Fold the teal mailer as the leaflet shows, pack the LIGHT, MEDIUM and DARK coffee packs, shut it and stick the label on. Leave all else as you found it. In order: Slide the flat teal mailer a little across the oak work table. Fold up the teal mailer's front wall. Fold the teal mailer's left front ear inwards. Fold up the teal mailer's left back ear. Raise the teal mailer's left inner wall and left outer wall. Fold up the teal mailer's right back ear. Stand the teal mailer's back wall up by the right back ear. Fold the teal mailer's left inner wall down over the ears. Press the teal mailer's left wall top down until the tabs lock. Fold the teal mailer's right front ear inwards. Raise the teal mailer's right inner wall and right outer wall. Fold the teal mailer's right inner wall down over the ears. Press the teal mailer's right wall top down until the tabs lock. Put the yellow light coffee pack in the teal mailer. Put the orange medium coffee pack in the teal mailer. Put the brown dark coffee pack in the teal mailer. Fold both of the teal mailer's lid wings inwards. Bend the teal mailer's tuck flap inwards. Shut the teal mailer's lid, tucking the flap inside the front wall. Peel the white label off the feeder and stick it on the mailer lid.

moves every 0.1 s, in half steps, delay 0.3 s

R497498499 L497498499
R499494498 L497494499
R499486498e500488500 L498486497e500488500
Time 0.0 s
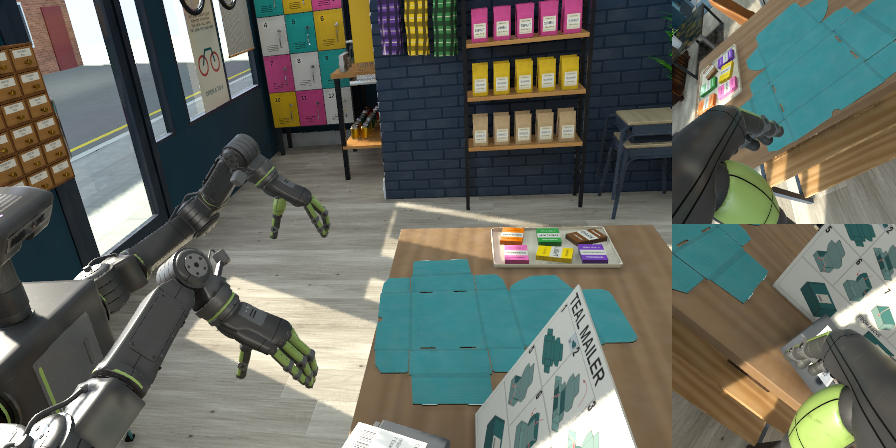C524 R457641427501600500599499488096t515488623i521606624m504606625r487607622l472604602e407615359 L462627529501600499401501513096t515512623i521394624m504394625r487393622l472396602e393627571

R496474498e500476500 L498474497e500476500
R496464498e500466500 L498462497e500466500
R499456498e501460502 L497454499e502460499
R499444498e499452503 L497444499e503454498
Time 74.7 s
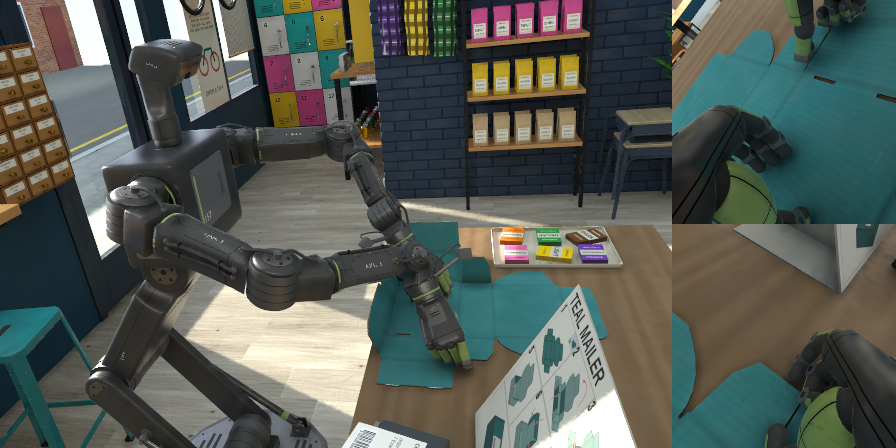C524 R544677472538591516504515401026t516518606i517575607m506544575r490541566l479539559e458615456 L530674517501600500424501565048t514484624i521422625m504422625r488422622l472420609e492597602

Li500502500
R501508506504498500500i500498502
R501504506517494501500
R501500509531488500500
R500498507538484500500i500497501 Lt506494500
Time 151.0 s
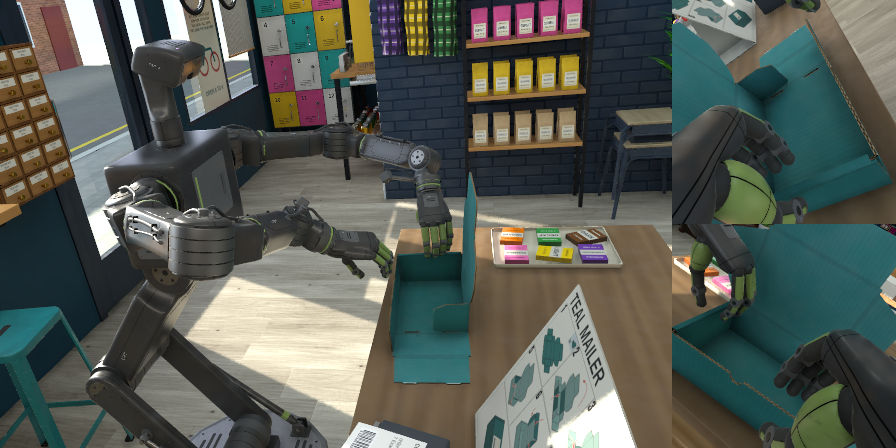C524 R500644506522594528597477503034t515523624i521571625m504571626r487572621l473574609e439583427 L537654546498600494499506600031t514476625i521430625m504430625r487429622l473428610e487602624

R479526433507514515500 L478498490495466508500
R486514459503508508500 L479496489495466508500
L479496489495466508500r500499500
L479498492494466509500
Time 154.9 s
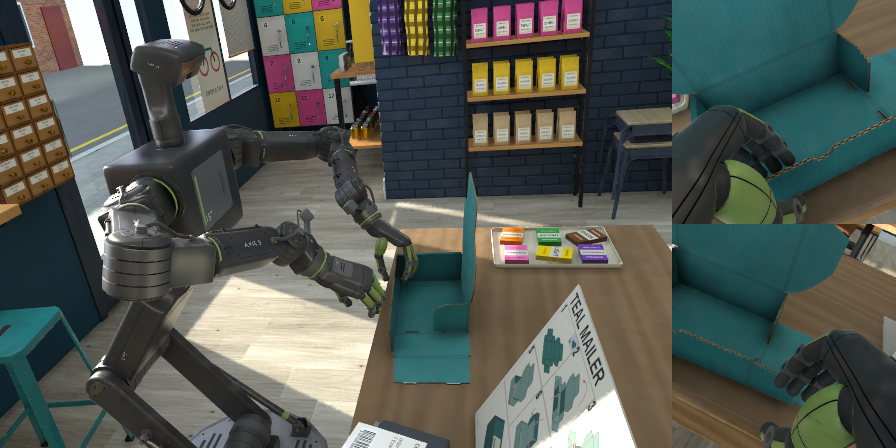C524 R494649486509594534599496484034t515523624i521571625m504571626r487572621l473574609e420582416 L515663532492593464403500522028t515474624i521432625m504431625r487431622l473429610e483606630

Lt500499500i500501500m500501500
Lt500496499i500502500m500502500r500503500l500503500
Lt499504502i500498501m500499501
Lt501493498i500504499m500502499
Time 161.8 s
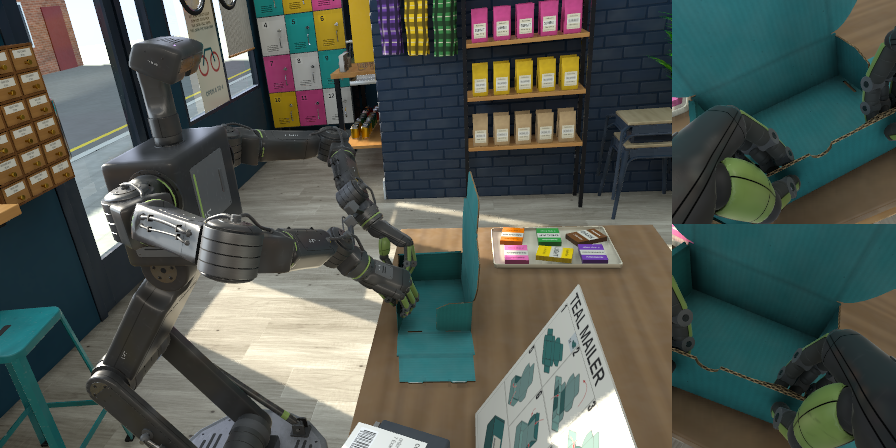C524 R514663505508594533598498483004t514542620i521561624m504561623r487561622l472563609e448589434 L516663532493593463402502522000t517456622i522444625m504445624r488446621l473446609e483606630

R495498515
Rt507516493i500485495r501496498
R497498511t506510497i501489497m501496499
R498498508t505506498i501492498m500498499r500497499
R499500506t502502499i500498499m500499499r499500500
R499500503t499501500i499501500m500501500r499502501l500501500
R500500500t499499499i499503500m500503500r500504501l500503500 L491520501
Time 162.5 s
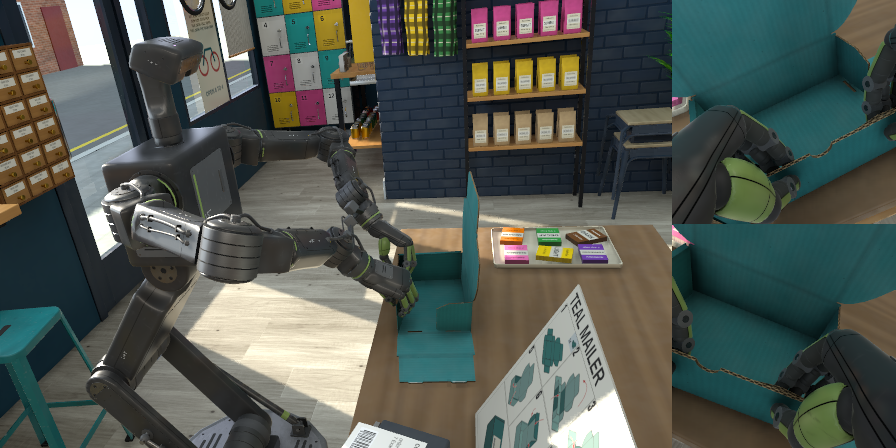C524 R514663505508594533599498483004t514541621i520560625m504560624r488558621l472559609e448589434 L516663532493593463402502522000t517456622i522444625m504445624r488446621l473446609e483606630

R502498496t500501499i500501500m500501500r500502500l500502500
R502498492t500499499i500503500m500503500r500503500l500503500
R501498490t500493501i500506500m500506501r500508500l500508500
R503500489t501485502i501511500m500509501r501509500l499512500
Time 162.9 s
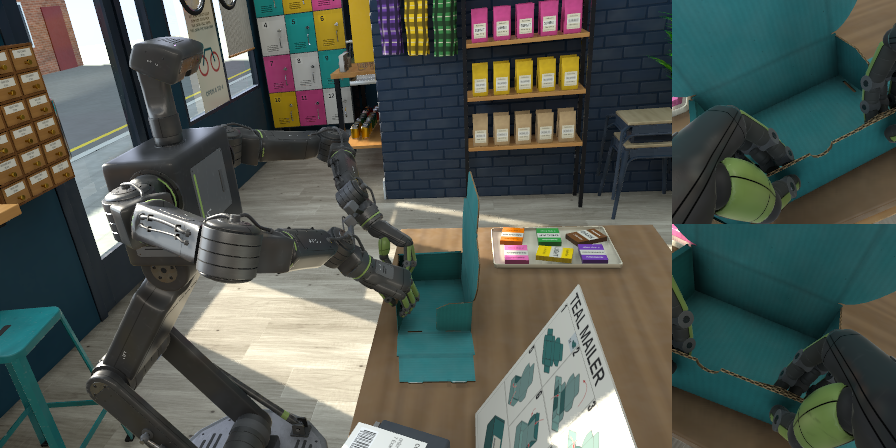C524 R514663505507594533599498484008t513539622i520563625m504561623r487560622l472561609e447589433 L516663532493592462402502522000t517456622i522444625m504444624r488446621l473446609e483606630

R503500489t501483502i501510500m500506501r500509500l501509500
R502498492t501486502i501512500m500507501r500508500l501509500
R502498492t501492501i501511500m500506501r500507500l501507500
R499494487t501495501i501510500m500507501r500506500l500507500
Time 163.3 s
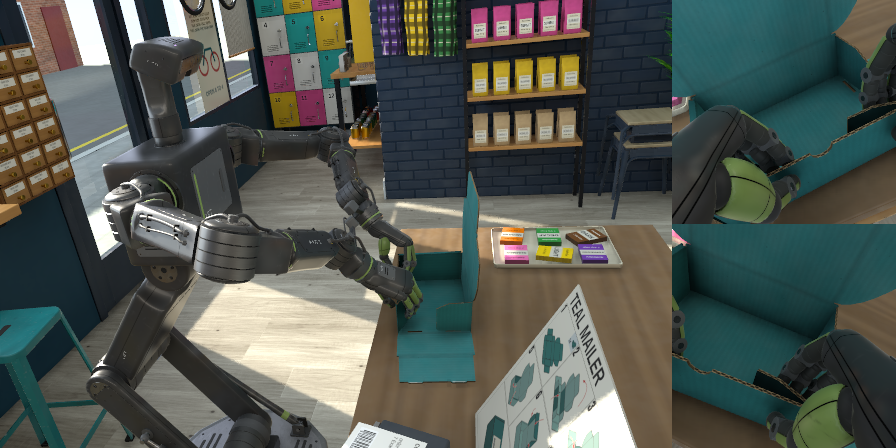C524 R515663503507594533599498484026t514529623i520571625m504568624r487568622l471570610e447589433 L516663532493592462402502522000t517456622i522444625m504444624r488446621l473446609e483606630

R497490480t501494500i501505500m500507500r500506500l500506500
R495486477t500495500i500500501
R495486477t500494500i500500501m500506500r500506500l500505500
R497486476
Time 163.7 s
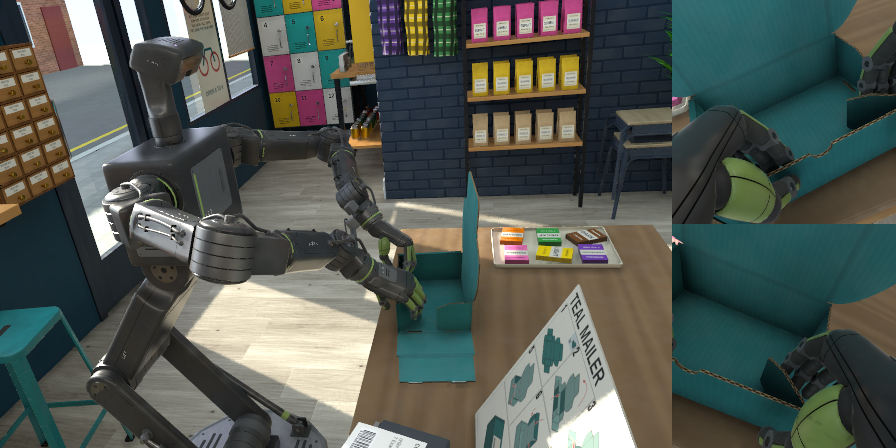C524 R515662500507594533599498484049t515517624i521585625m504577625r487577622l472580610e445588431 L516663532493592462402502522000t517456622i522444625m504444624r488446621l473446609e483606630

R497480476i500499500m500502500r500502500
R495454473e473460484
R494430471
R493448481i500498500
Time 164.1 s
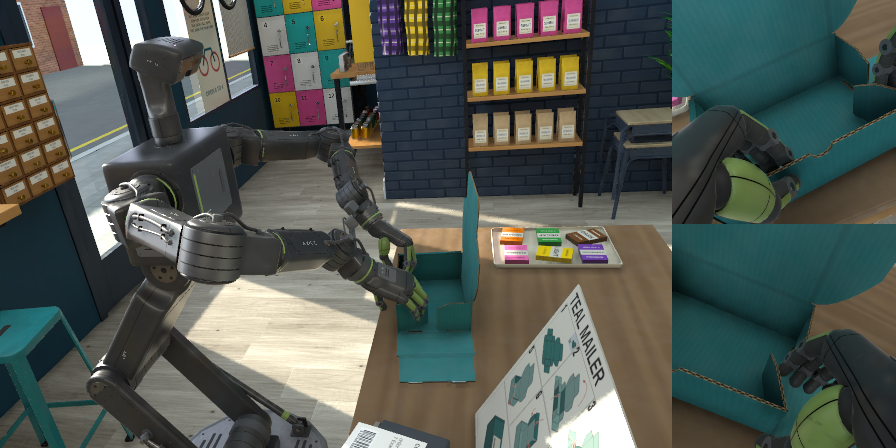C524 R514660495507594533599498484057t515512624i521585626m504582625r487583622l472585610e442586429 L516663532493592462402502522000t517456622i522444625m504444624r488446621l473446609e483606630

R497478495
hold
hold
hold
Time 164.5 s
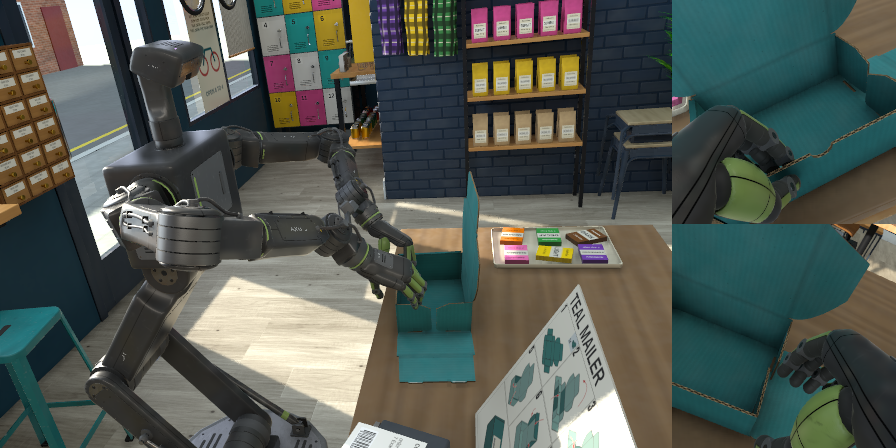C524 R513649491507594533599498484057t515511624i521583626m504582625r487582622l472585610e437579426 L516663532493592463402502522000t517456622i522444625m504444624r488446621l473446609e483607631

hold
R499500498
R501500497
hold
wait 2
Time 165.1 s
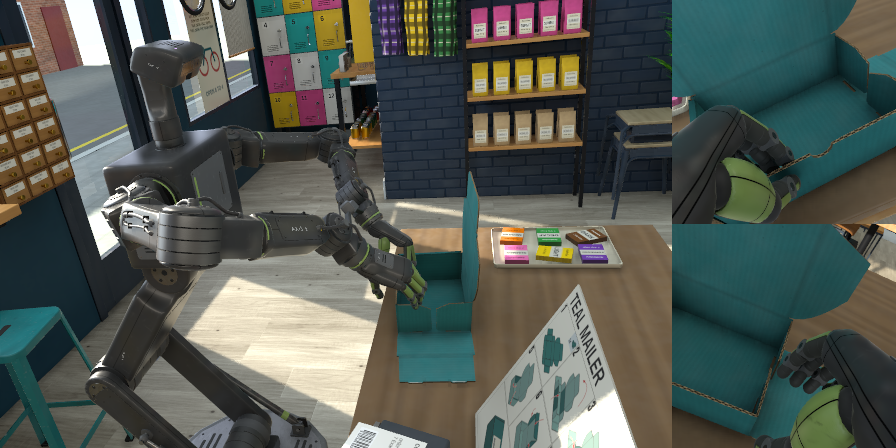C524 R513649491507594533599498484056t515511624i521583626m504582625r487582622l472585610e437578426 L516663532493592463402502522000t517456622i522444625m504444624r488446621l473446609e483607631

R501498490506514506500t500505500i500495500m500496500r500496500l500496500
R502496477511526514500
R504496472511530517500t500502500i500500499m500499500l500496500
R505494473511532517500t500508499i500497499m500498499
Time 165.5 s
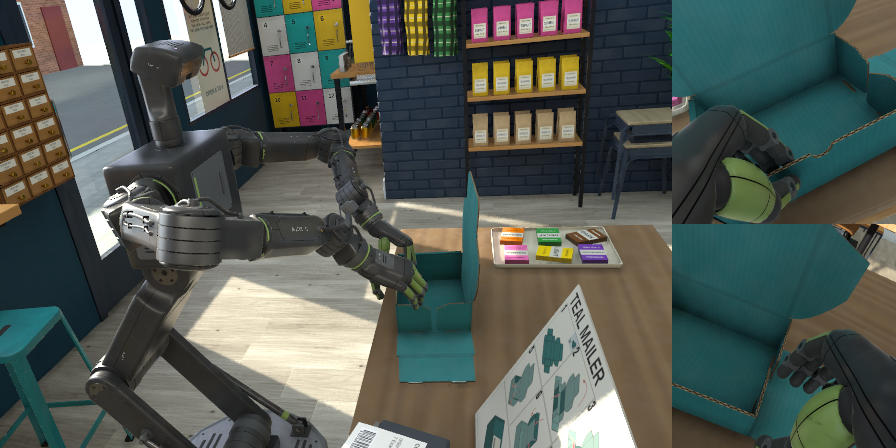C524 R514649490507594534599499483056t515511624i521582626m504582625r487582622l472585610e437578426 L516663532493592463402502522000t517456622i522444625m504444624r488446621l473446609e483607631

R505494473512532516500t500499500i500499500m501500500e502490503
R505494473512530516500t500505500i500495500m500498500
R504496472511530517500t500498500i500500501
R504498472511532517500t500499500i500501500m500499500
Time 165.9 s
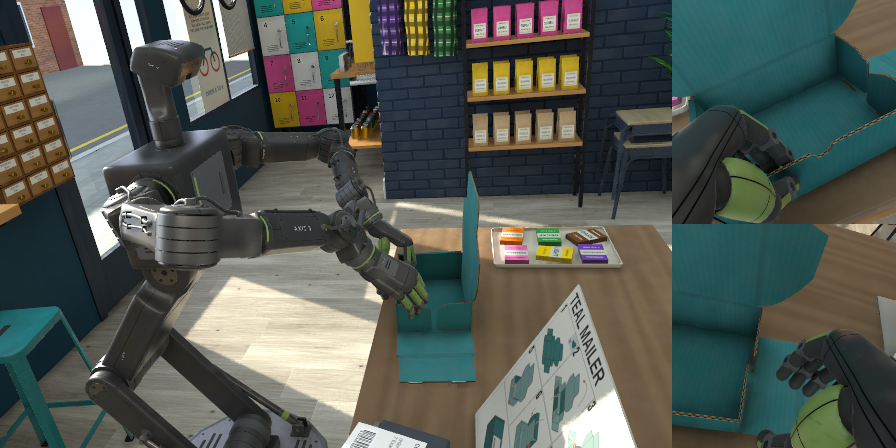C524 R514649485504591541591513461046t515518624i521578625m504579625r487579622l472580610e436578425 L516663532493592463402502522000t517456622i522444625m504444624r488446621l473446609e483607631

R504496472510532515500
R504496472512532516500
R502496473512532516500
R503496475511530517500
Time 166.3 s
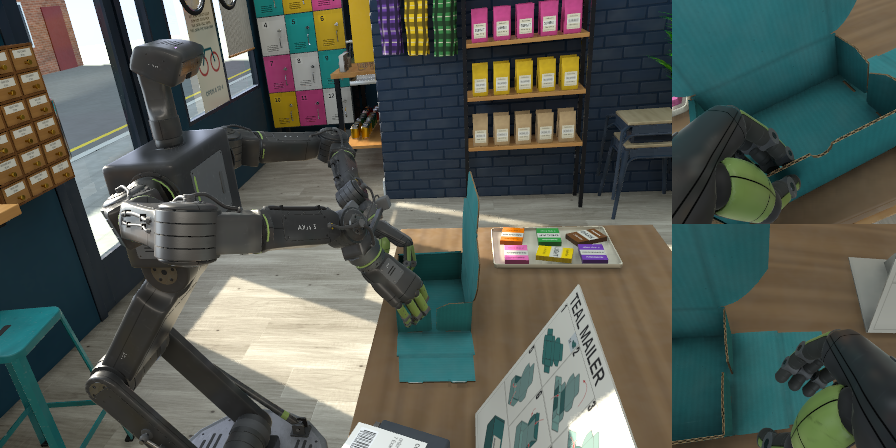C524 R516648478504587548575529441046t515517624i521578625m504577625r487579622l472580610e436577425 L516663532493592463402502522000t517456622i522444625m504444624r488446621l473446609e483607631

R505496473511530517500
R505496473512530516500e505496504
R504496472511532514500
R502496473510532515500
